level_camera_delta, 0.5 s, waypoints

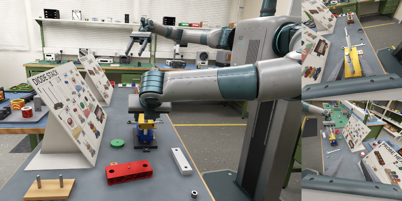R -97 67 1157, -27 64 -72, -93 0 36, 72. L -8 274 685, -9 63 77, 99 0 11, 53. Camera 365, 1 29 96, 100 -5 0

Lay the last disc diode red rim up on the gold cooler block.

R498503495500502500504 L501496496500500500517
